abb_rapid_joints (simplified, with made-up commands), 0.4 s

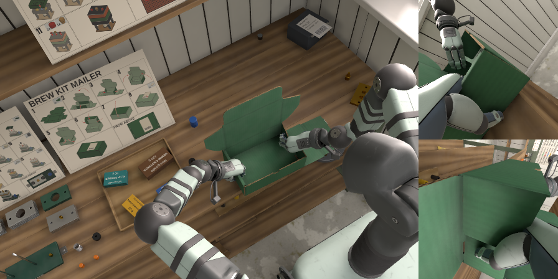R joints 109 23 -2 109 -53 24 -141, 522 -170 883, 77 -4 -64, 6 100 1, 0, tips 13 34 104, 19 45 105, 4 45 104, -10 43 103. L joints 99 25 45 88 7 -23 -110, 501 43 868, 10 -9 -99, 6 99 -9, 5, tips 13 -30 104, 17 -47 104, 3 -47 104, -10 -47 102. Torso joints 772. Base. Camera 3 256 2030, 50 -15 -85, -48 -87 -13
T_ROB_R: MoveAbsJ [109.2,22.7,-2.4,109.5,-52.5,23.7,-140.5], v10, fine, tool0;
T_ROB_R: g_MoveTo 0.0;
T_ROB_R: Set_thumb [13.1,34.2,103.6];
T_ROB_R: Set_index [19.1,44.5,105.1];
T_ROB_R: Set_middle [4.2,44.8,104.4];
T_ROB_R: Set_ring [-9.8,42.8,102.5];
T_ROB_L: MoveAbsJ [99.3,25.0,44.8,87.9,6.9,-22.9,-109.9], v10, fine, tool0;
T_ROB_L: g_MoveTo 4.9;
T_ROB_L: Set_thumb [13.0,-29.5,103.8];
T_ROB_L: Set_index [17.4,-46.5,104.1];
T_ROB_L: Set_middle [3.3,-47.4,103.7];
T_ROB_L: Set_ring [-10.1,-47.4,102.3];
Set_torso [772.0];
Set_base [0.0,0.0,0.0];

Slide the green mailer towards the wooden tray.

T_ROB_R: MoveAbsJ [109.6,22.7,-2.5,109.9,-52.5,23.7,-140.6], v10, fine, tool0;
T_ROB_R: Set_thumb [13.8,33.6,103.6];
T_ROB_R: Set_index [19.0,45.2,105.7];
T_ROB_R: Set_middle [4.2,44.9,104.4];
T_ROB_R: Set_ring [-9.9,43.0,102.6];
T_ROB_L: MoveAbsJ [99.4,25.1,44.8,88.2,7.0,-22.7,-109.9], v10, fine, tool0;
T_ROB_L: g_MoveTo 3.3;
T_ROB_L: Set_thumb [13.0,-29.4,103.8];
T_ROB_L: Set_index [17.4,-47.1,104.6];
T_ROB_L: Set_middle [3.2,-48.0,104.3];
T_ROB_L: Set_ring [-10.2,-47.9,102.8];
